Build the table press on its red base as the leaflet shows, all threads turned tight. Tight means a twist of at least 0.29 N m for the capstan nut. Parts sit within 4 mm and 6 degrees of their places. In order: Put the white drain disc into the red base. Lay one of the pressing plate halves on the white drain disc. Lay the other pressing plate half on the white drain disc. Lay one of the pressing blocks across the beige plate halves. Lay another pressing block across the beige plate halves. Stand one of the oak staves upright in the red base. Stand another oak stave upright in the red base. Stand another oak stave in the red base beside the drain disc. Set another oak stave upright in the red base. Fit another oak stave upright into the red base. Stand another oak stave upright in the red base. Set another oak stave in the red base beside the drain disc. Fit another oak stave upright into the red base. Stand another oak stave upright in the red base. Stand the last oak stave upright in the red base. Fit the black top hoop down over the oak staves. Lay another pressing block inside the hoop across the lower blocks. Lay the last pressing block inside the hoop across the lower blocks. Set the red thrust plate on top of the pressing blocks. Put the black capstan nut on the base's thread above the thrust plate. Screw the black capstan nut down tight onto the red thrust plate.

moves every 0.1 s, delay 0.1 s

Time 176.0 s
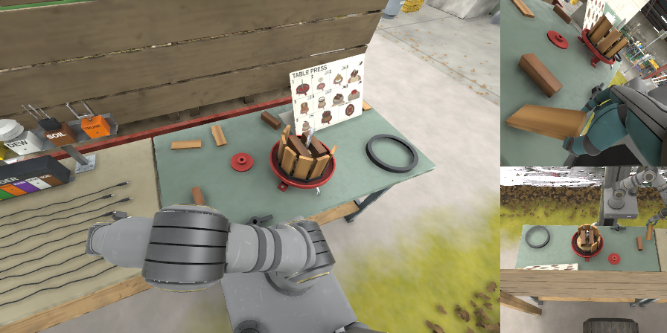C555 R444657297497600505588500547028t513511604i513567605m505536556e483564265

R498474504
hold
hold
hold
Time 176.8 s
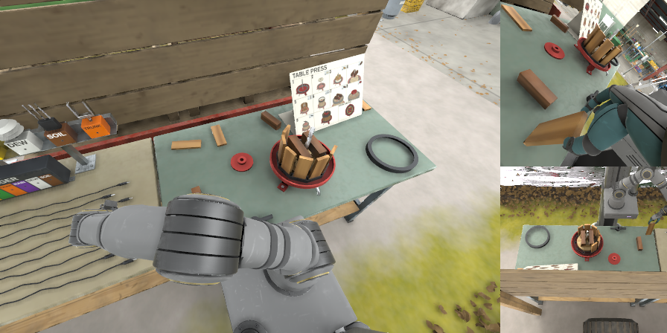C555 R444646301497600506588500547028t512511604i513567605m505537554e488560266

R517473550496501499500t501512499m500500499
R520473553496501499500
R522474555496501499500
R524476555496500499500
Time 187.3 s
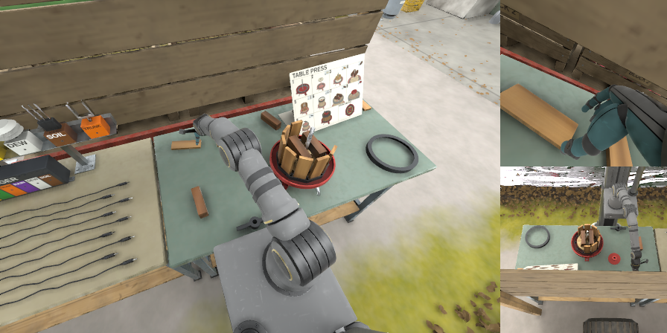C555 R439676412471596497491500600037t513505605i513573605m505537562e495596328

R501519500
R501514500
R501508500
hold
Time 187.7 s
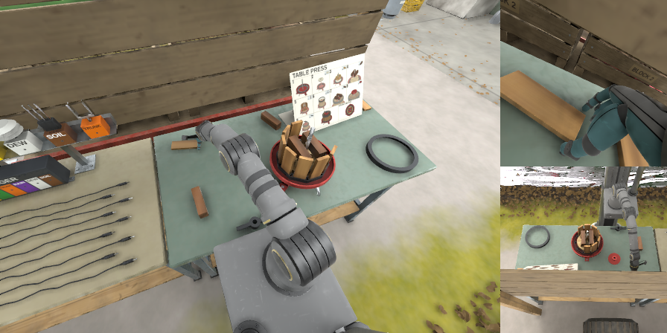C555 R439684412471596497491500600038t513504605i513574605m505537562e494602329

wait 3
Rt500502500i500497500
Rt500504500i500495500
Ri500495500
Rt500504500i500495500
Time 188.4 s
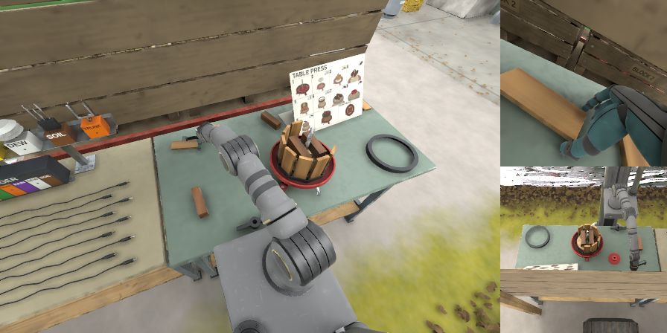C555 R439685412471596497491500600036t513505605i513572605m505537562e494603329

Rt500504500i500495500
Ri500495500
Rt500504500i500495500
Rt500502500i500497500
Rt500507499i501494499m500500498
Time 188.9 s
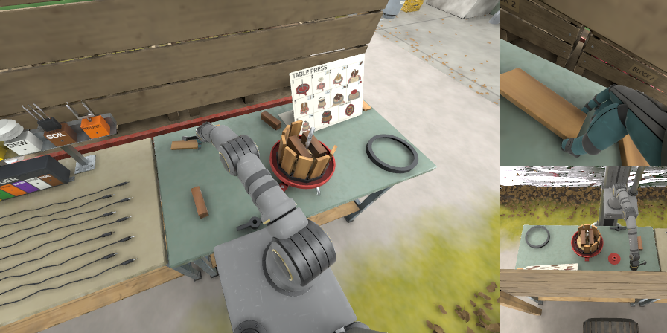C555 R439685412471596497491500600030t513509605i513566605m505537562e494603329

Rm500500497
R500497500t500508499i501493499
R499486500m500500497
R497472500t500507500i500492500
R494456500m500500497
R492444499
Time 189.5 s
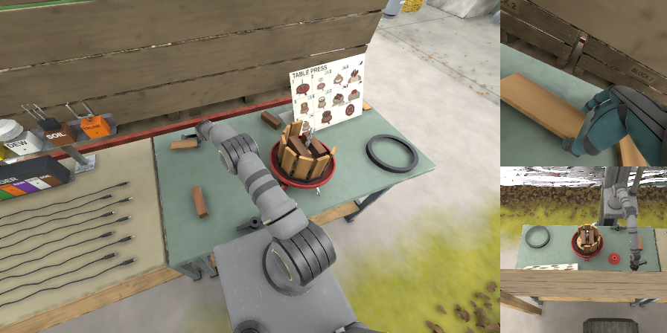C556 R439681411471596497491500600029t513510604i513566605m505537558e494600328

R490437499
R489436499i501493499m500500498
R490444499
R493456499500500499500
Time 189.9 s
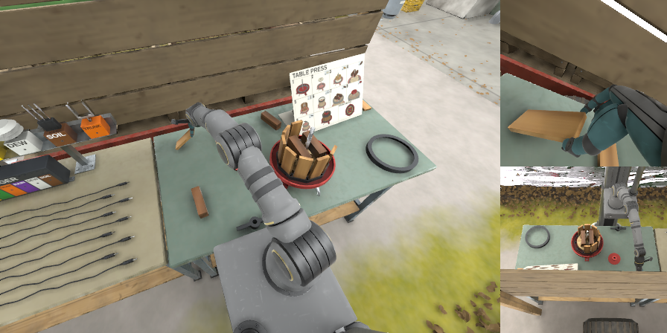C555 R435659411471596497491500600029t513509605i513566606m505537556e495589325

R496474500
R499488500
hold
R501499500
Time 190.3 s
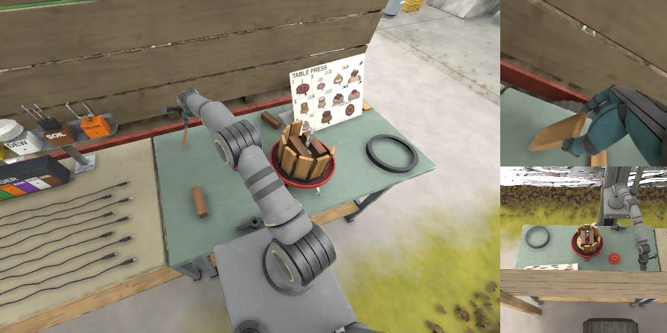C555 R433648411472596497491500600029t513509605i513566605m505537555e495585324

hold
hold
hold
hold
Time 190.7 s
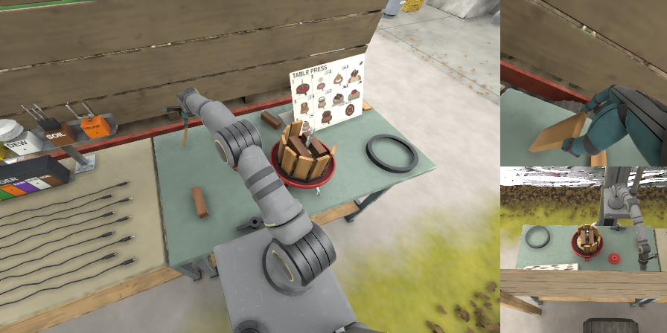C555 R433648411472596497491500600029t513509605i513566605m505537555e495585323

R502500500
hold
hold
hold
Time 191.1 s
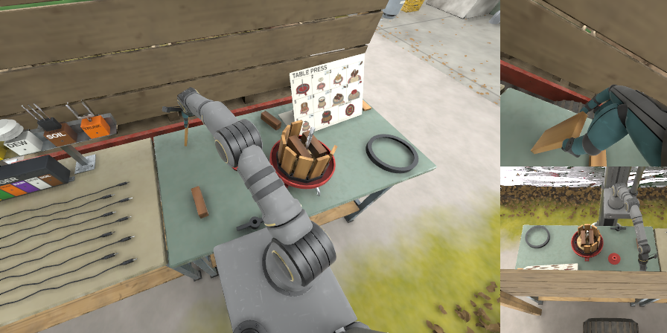C555 R433648411472596497491500600029t513509605i513566605m505537555e495585323

R516497505t501510499i500492499
R533494509500500499500t502512499i501490498m500501499
R549489513500500498500i501489498
R556485514500499497500t502513499i501488498m500501498
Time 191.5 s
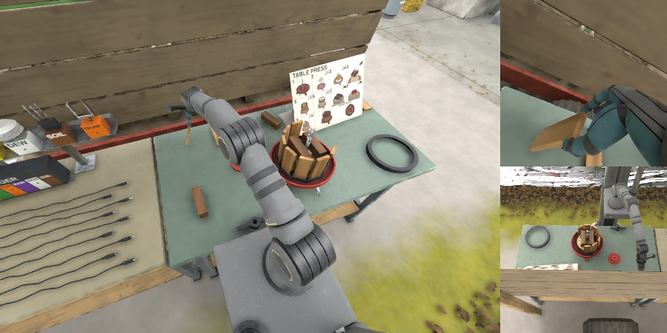C555 R438647412472596497491500600029t513510604i513566605m505537554e498583324

R558481513499499497500t501513499
R559476511499500497500
R557472509499500497500
R556469507499500497500
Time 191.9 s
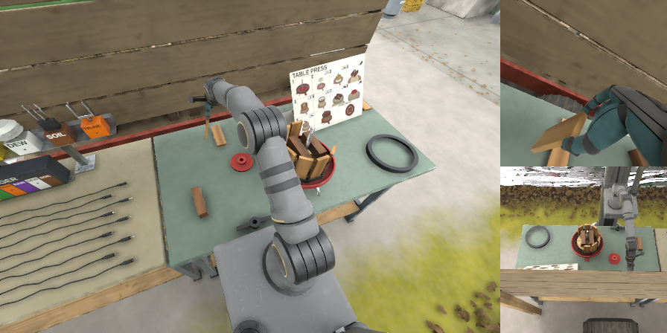C556 R459641417475597497491501600029t514510605i513565605m505538553e509575325

R555467505499500497500
R554464503499500497500
R553463501499500496500
R552463500
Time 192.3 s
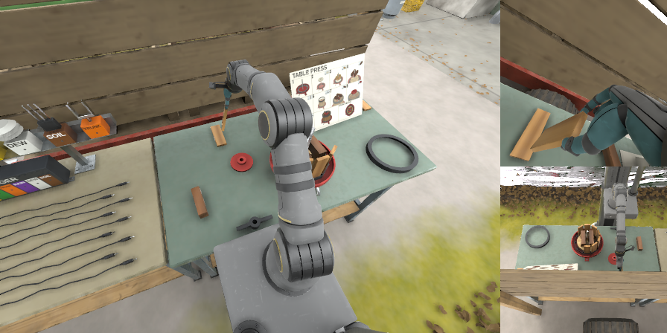C556 R479629420479598496491502600029t514510605i513565605m505538553e519569323

R551463498499500497500
R552463497499500497500t499512499
R552463495499500496500
R552464493499500496500
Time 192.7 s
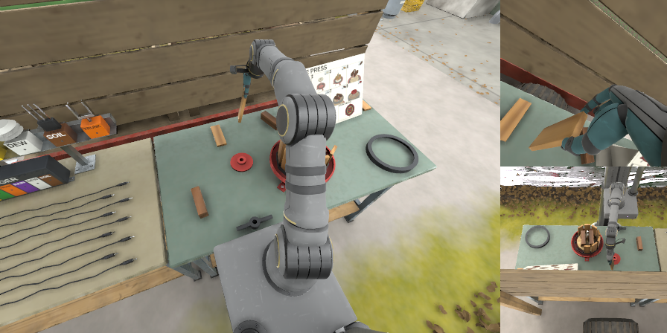C555 R498616419483598495491503600029t514510605i513565605m505538553e527564319

R553465491
R554468489499501497500
R555471487499501497500
R555474485499500496500
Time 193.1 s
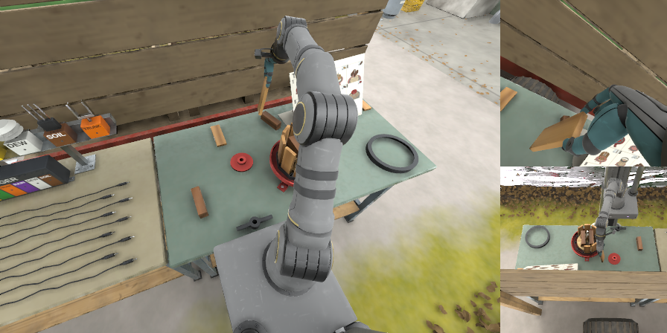C555 R518603416487599495491504600029t513510605i513565605m505538553e533560315

R556480482499500497500
R557485480499500497500
R557493477499500497500
R557500475499500497500
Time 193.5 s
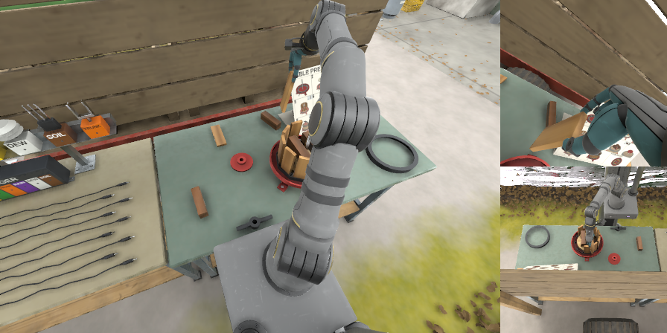C555 R538595410491599494492505600029t513510605i513565605m505538553e539557310

R555510473499500497500
R553518473499500497500
R548526473499500496500
R545532473499501496500
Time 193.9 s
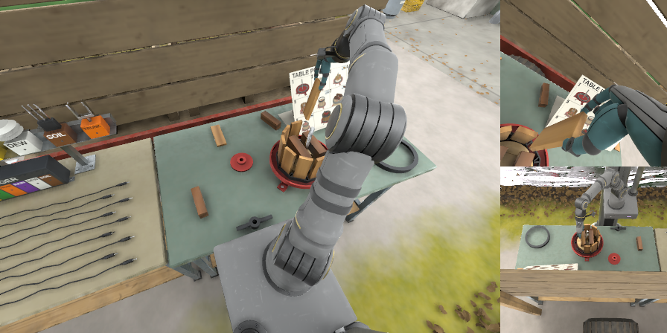C555 R559598401495600493492506599029t513510605i513565605m505538553e543555304

R541538473499501497500
R538541474499500497500t501513499
R534544475499500497500
R528545478499500497500
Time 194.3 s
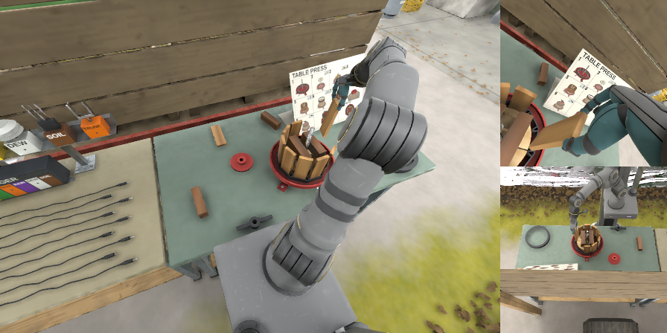C555 R575611391499600492493508599029t513510605i513565605m505538553e546553299

R515541483498500497500
R502533489498500497500
R492523495498500497500
R489515498498500498500
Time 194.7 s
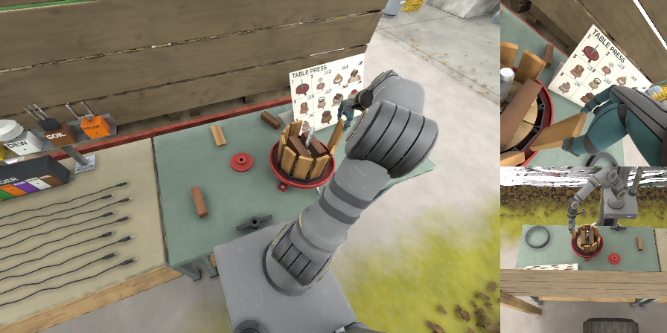C555 R582626384502600491493510599029t513510605i513565605m505538553e549554298

R491508500
hold
hold
hold
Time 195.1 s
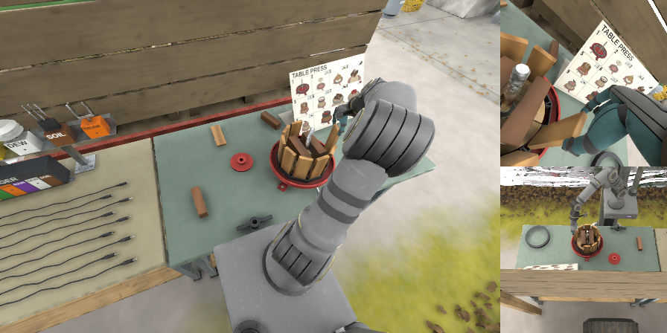C555 R579631383504599489493511599029t513510605i513565605m505538553e548553298

hold
hold
hold
R499500501
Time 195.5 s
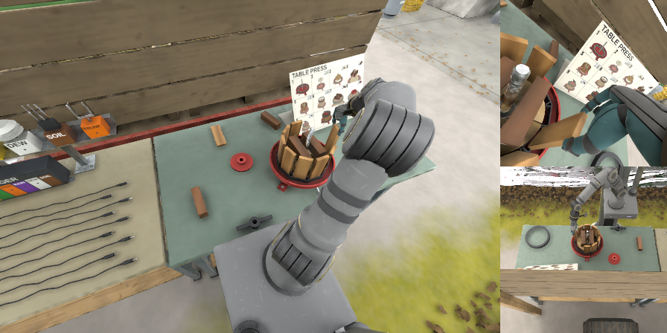C555 R579631383504599489493511599029t513510605i513565605m505538553e548553298

hold
hold
hold
R499499500499500497500
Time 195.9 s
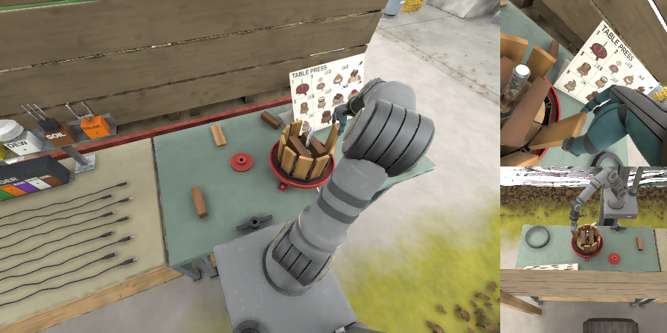C555 R579631384504599489493511599029t513510605i513565605m505538553e548553298

R499499500499501494500
R496503500
R495509500500501499500
R496511500
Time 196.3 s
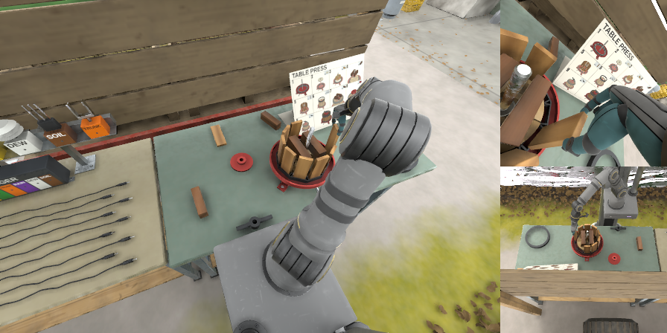C555 R579631383509599488495512599029t513510605i513565605m505538553e546553298

R498509501500500500500
R499505501500499495500
R498503501500499490500
R498501502502499488500
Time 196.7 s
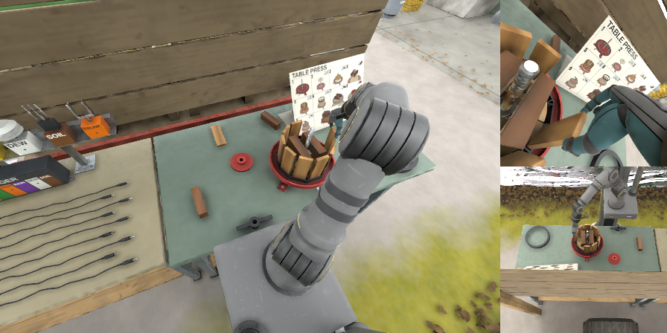C555 R578634383510599488495512599029t513510605i513565605m505538553e546553299

R498500502504499488500
R499501497506499492500
R500503491508499497500
R501506488508499501500
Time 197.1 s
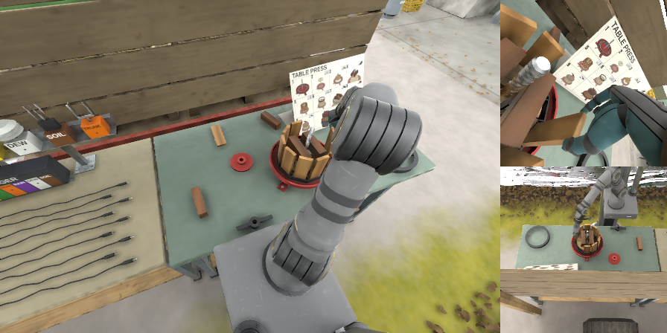C555 R578635384524597492495509599029t513510605i513565605m505538553e542551297

R502507490507500503500
R502507494504500505500
R501506498501500508500
R501506501500500510500e516505500
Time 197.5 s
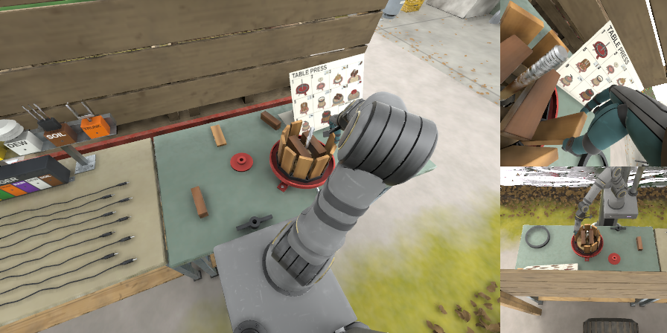C555 R578637380521598501495501600029t513510605i513565605m505538553e544550293

R501505501500500510500e516505500
Re511504500
R500501501500500503500
hold
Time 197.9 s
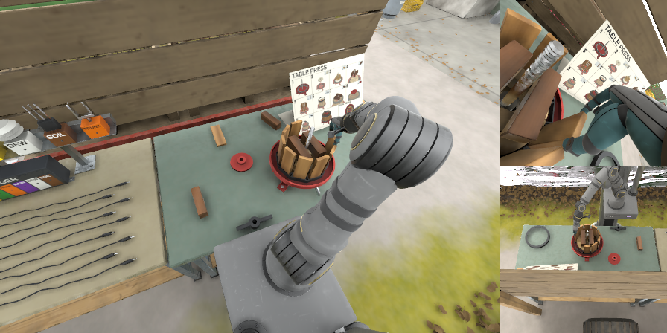C555 R578639380510599500495500600029t513510605i513565605m505538553e549552293

R500500501
hold
Rt501509499i501491499
Rt500503500i500497500
Rt500499500i500501500
Rt500499500i500501500
Rt500498500i500502500
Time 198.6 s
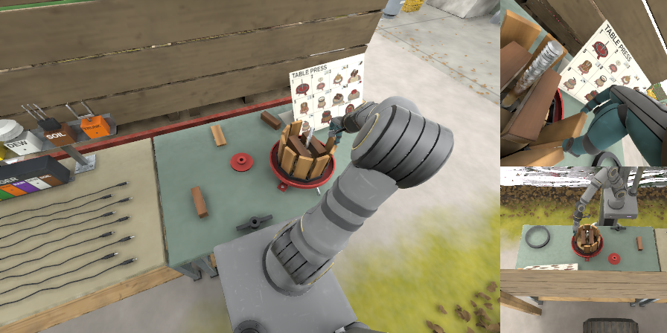C555 R578639380509600500495500600031t513508605i513567605m505538553e549552293

Rt500498500i500502500
Rt500497500i500503500
hold
R499498500
R499490500
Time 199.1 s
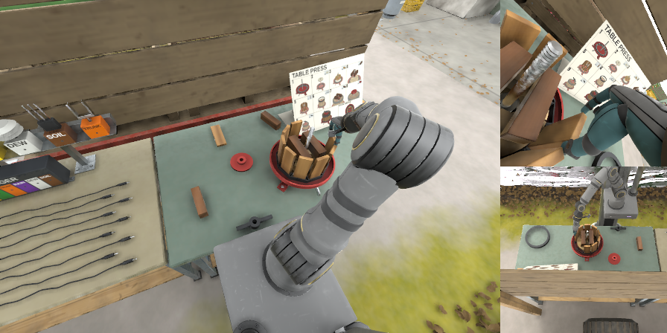C555 R578639380509600500495500600035t513506605i513570605m505538553e549552293

R497480499500499499500
R490468497500494498500
R480460494500489498500t500501500i500501500m500499504
R468458491500484497500t500502500m500500505
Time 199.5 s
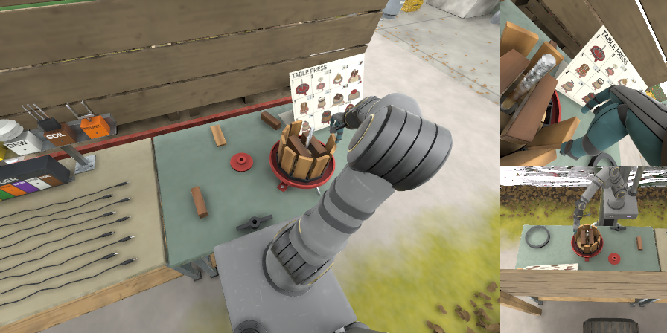C555 R577633379510599501492500600036t513505605i513570605m505538553e546550291

R458460489501481495500i500501500m500500505
R450467488501479495500i500501500m500500505
R445474489502478495500m500499504
R442485491502477496500m500499504
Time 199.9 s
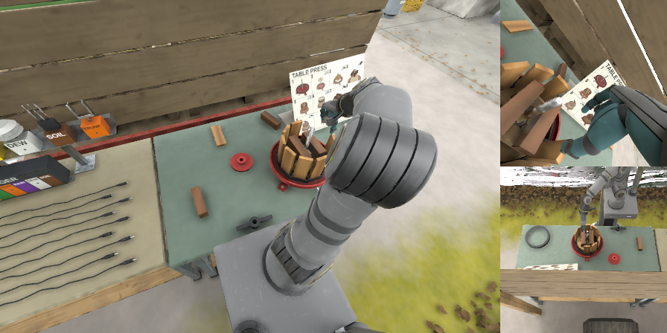C555 R563618376515599505470500596035t513507605i513571605m505538558e534546283

R440496494502477496500
R440508497502477496500
R442517500503478496500
R445526503503478496500
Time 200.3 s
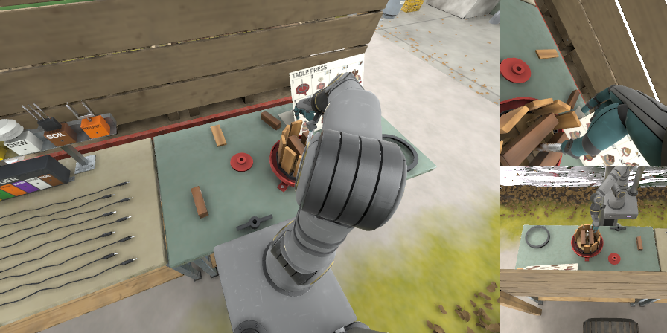C555 R542615373519597513444500583034t513507605i512571605m505537562e525545277

R448532505503478496500
R451537508504477497500
R454539510504478497500
R456542512505478498500
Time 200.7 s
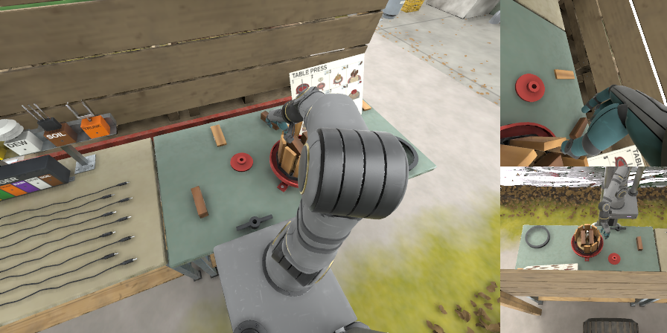C555 R522626375519596522423500564034t513507605i512571605m505537562e527546280

R458543514505478498500e531513544
R459543516505478498500e534519550
R460542518505478498500
R461542521506478499500
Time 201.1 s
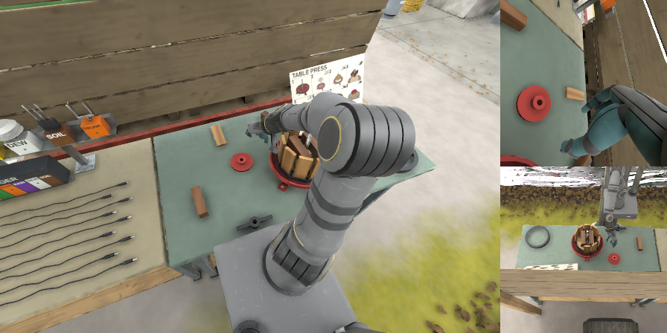C555 R506642379514594532408500540034t513507605i512571605m505537562e538550295

R462542523506478499500
R462540526506478500500
R462539528506478500500
R462536531506478500500
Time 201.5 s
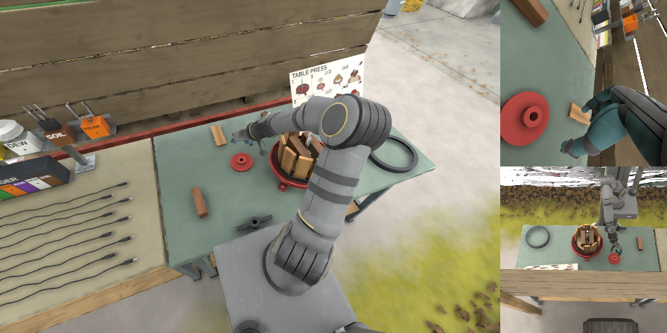C555 R491657387505591541401500513034t513507605i512571605m505537562e545563315

R462533534506478500500
R462528538506478501500
R464523540505478501500
R470515537505481501500
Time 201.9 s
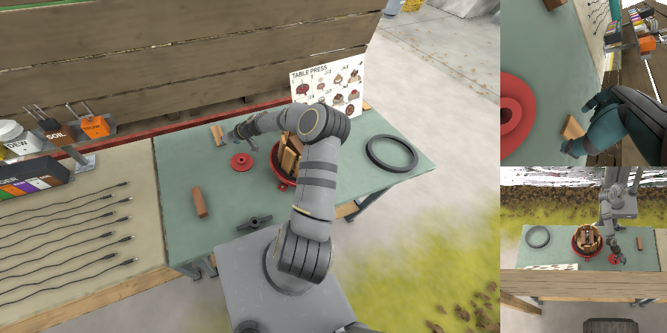C555 R476670399492588547401500485034t513507605i512571605m505537562e539581331

R477509530504485500500
R487503518
hold
R499499502
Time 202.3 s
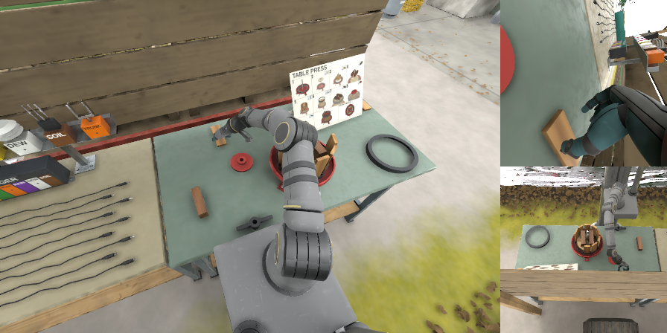C556 R466674410482585549406500465034t513507605i512571605m505537562e529596337

R501499500500500501500
hold
hold
R500500500
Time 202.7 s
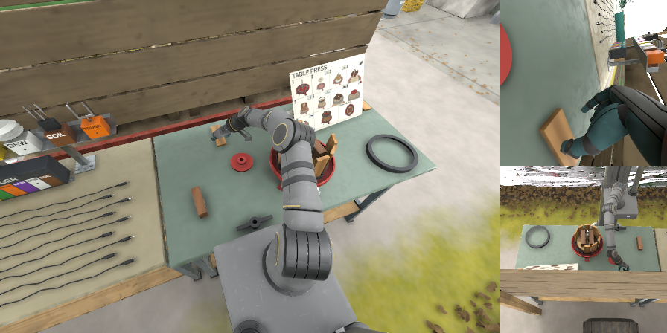C556 R466674411481585549406500465034t513507605i512571605m505537562e528596337

hold
R500504500t500497500i500503500
R501512500
R501520499500500499500
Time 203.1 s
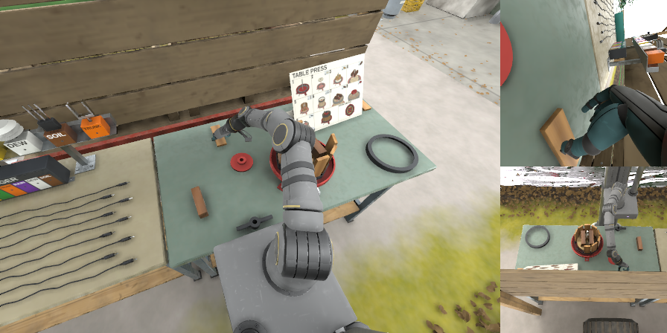C555 R466675411481585549406500465036t513506605i512573605m505537562e528597338

R501523500
R501522500
R501517500
R501511500
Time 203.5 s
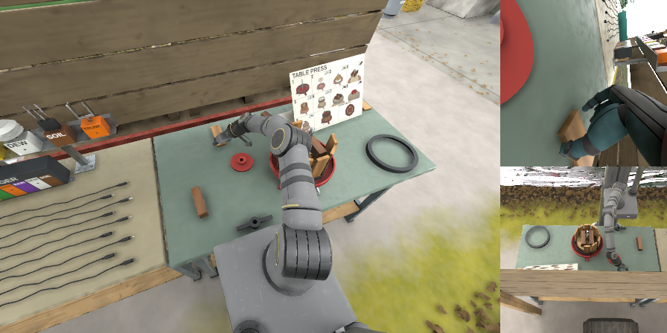C556 R466683411482585549406500465038t513504605i512574605m505537562e528602338

R500505499
R500501500
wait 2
Rt500502500i500497500
Rt500504500i500495500
hold
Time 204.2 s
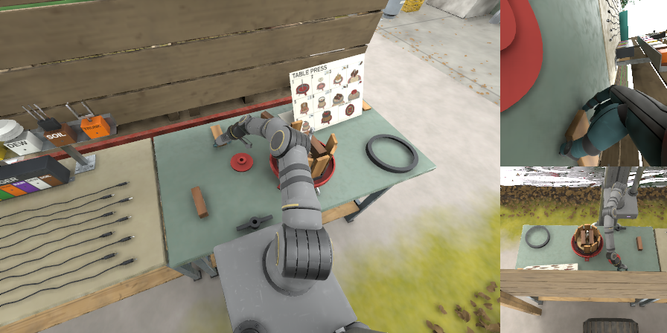C555 R466685411482585549406500465038t513504605i512574605m505537562e528604339

Rt500504500i500495500
Ri500495500
Rt500503500i500495500
Rt500503500i500495500
